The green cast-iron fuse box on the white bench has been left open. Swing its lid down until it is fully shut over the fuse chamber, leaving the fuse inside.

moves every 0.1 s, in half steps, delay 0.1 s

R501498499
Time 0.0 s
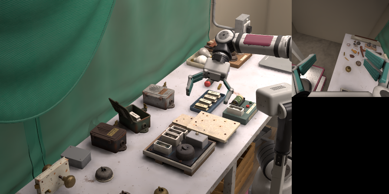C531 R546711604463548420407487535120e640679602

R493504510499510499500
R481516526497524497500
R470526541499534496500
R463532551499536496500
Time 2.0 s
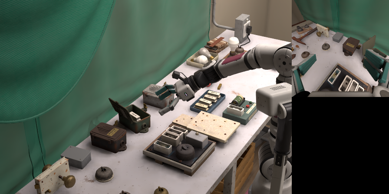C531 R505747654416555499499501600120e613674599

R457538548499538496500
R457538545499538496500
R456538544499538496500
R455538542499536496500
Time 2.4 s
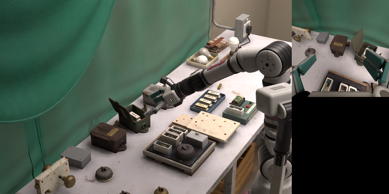C531 R495757665421558521527502596120e600674601

R459534535500532497500
R468524524500526497500e438512492
R480512511499518499500e458510490
R490500504e483504494
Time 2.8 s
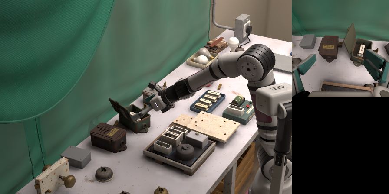C531 R487764671429560537547502588120e585677601

Re496502498
hold
R501496499500500500465
R493500510
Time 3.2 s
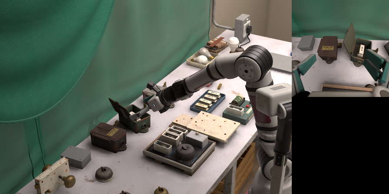C531 R486765672430560538549502587120e583678600

R478506526501502501460
R467510538501502501460
R467508541500502500460
R468512536500502500500
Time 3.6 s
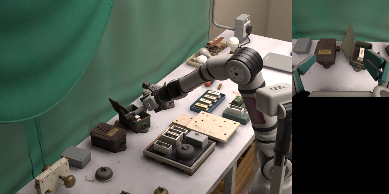C531 R480767678430560539550502586120e575680601

R468518527501502501460
R482512519497506503460
R508496517490510507460
R525488518481516509460
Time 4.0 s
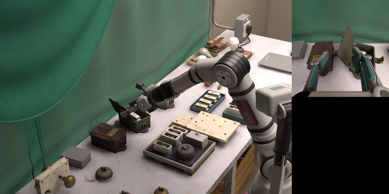C531 R475770683431560540553505585054e566684604

R526488517476520512481
R528494518476522512500
R526498517476522512500
R526500517474522510500
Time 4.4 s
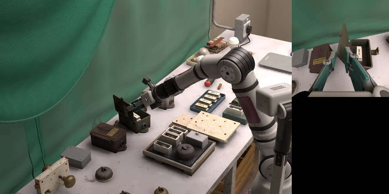C531 R481769687432562539564524573022e570683607

R526502517474522510500
R525506515476522509500
R524510514477522510500
R522512512477522510500
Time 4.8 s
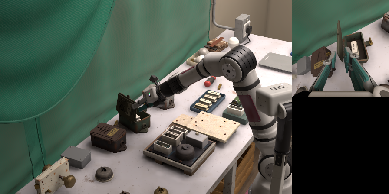C531 R486771691434564538572541556022e572682610

R522512512478520509503
R518514508478520509500
R517516509476522509500
R512518508476524509500
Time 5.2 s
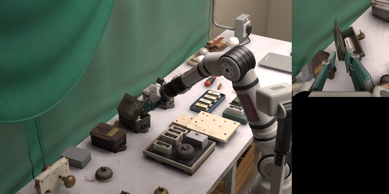C531 R490775694435566537576554535025e571683612

R511520506477524510500
R510520505477524510500
R510520505476524512500
R508516500480522511500
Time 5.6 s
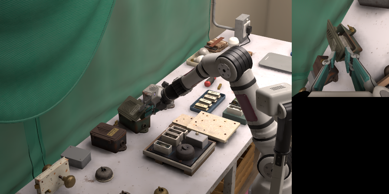C531 R492780696437569537576564510025e569684614

R507514499484516507500
R506512497490510504500
R507510496496506504500
R507506496
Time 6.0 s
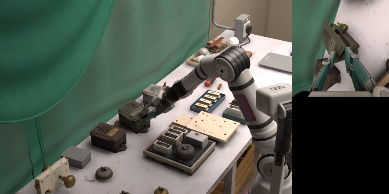C531 R493784696438570536573568494025e568685616

R507504496499502501500
R507504496
R506504495
R504504496499502501500
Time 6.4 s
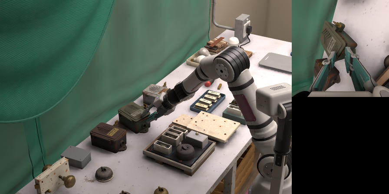C531 R494786695438569536572569492025e568686616

R503502494
R503502497
hold
hold
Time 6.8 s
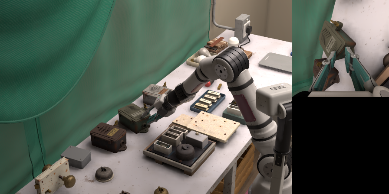C531 R495787694438569536572569491025e567686616

R501496499
hold
hold
R503494497
R503492497
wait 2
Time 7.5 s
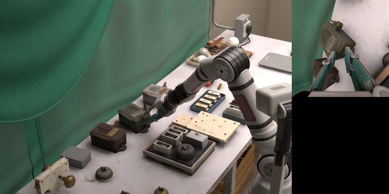C531 R495787694438569536572569491025e568686616

hold
R509492492
R515486484500500500535e512490483
R522470474
R527454464500500500540
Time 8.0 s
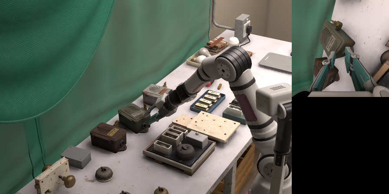C531 R496785692438569536572569491031e569684614

R534432460500500500540
R533424459500500500540
R524444473500500500538
R512472486
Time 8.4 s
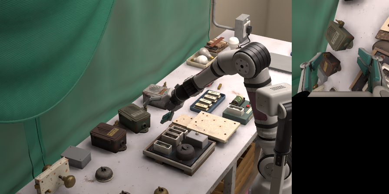C531 R503773684437569536572569491105e585678607

R507486493
R507484493
R506486495
R504486493e502498487
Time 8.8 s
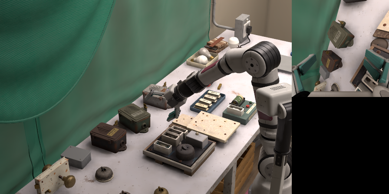C531 R505769682438569536572569491120e590676605

R506484492e502498482
R506486492e501498483
R509492495499500499500e489500480
R507492493e480502472
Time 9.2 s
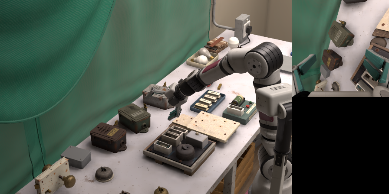C531 R506766681438569536572569491120e591676602

R504482493e480502464
R504478493501500501500e486502467
R503484497e494502481
Re497500494
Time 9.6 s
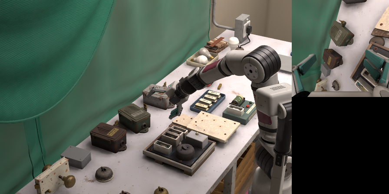C531 R507764680438570536572569491120e587676595

R503496500
hold
hold
hold
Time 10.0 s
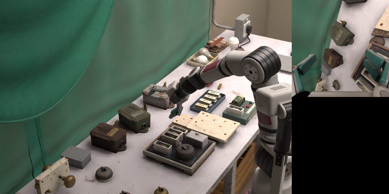C531 R507764680438569536572569491120e587676595

hold
hold
hold
hold
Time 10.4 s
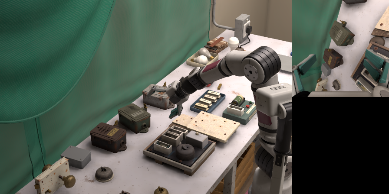C531 R507764680438569536572569491120e587676595

hold
hold
hold
hold
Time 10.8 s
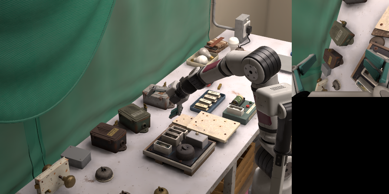C531 R507764680438569536572569491120e587676595

done
